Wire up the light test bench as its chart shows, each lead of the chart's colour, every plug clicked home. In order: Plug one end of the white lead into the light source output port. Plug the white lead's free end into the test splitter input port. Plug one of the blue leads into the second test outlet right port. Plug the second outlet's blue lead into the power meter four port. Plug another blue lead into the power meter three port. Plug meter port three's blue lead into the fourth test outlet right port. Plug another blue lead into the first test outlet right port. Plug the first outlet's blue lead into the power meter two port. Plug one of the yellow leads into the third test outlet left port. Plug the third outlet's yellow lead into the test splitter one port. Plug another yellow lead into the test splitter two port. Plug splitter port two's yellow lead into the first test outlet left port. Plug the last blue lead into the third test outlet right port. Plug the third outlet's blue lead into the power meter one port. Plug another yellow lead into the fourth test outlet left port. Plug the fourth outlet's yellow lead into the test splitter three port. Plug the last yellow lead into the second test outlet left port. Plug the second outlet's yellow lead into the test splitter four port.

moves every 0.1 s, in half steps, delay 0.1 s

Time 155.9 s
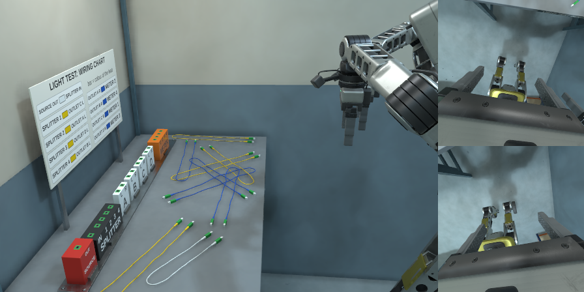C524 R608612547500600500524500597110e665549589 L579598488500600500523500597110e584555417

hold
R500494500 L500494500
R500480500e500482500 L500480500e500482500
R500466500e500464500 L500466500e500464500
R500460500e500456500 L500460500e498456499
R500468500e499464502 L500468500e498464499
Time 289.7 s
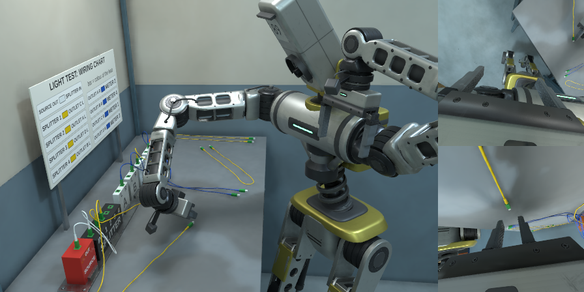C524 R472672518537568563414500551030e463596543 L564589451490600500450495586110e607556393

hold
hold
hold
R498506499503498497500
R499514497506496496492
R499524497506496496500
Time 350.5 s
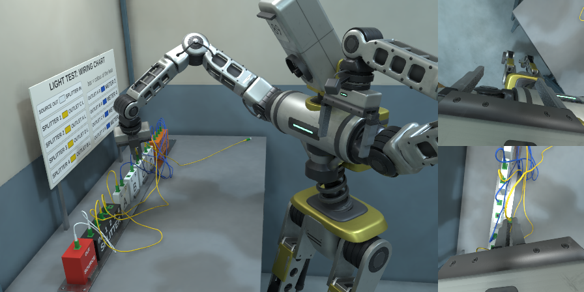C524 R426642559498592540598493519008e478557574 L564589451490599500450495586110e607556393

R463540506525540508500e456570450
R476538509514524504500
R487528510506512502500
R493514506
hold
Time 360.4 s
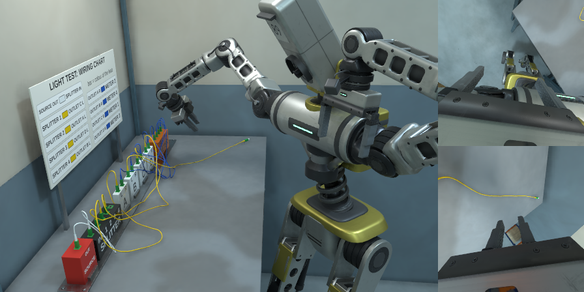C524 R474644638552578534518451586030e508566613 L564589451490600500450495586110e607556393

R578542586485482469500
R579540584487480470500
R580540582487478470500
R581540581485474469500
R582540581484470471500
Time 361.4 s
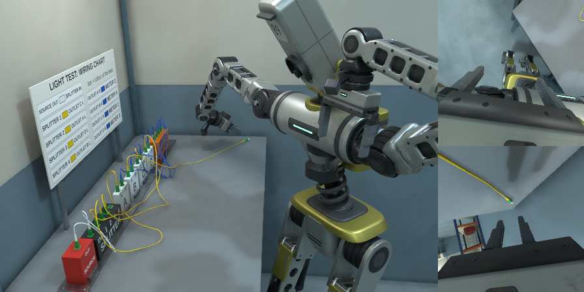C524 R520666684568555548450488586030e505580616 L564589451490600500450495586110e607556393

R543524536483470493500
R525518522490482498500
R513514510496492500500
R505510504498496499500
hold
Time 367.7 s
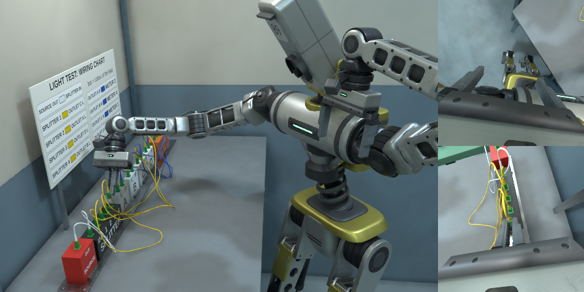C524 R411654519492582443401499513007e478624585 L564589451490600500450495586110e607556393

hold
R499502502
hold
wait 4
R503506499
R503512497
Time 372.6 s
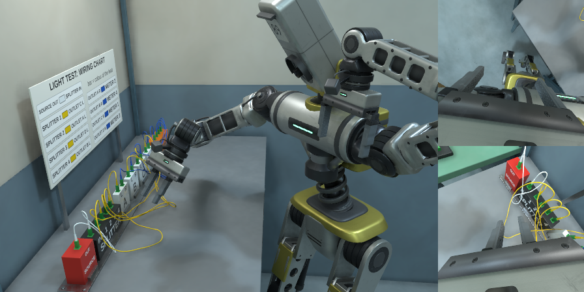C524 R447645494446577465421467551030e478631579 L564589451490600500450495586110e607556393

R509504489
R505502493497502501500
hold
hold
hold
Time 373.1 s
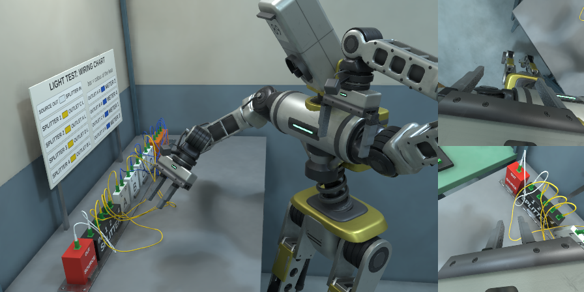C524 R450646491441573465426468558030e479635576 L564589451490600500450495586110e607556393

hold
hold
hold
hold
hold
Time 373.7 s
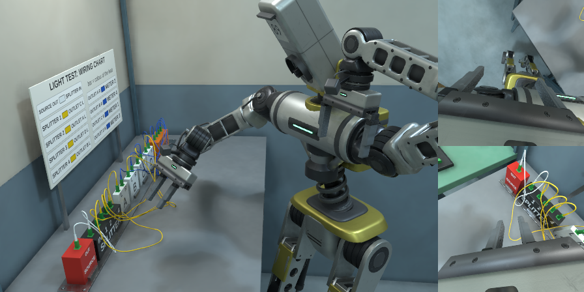C524 R450646491441573465425468558030e479635576 L564589451490600500450495586110e607556393

done
